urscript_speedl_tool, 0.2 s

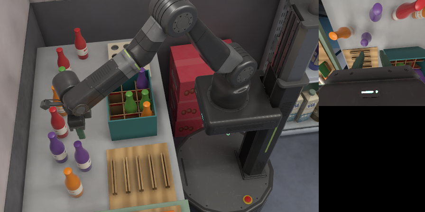R -268 1028 687, 1 100 1, -14 0 99, 46. Base. Camera 1238, 0 79 61, 100 0 0

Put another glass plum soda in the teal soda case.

speedl(in_tool([0.089, -0.090, 0.056, 0.00, 0.00, 0.00]), a=5)
rq_move(148)
set_base([0.000, 0.000, 0.00])
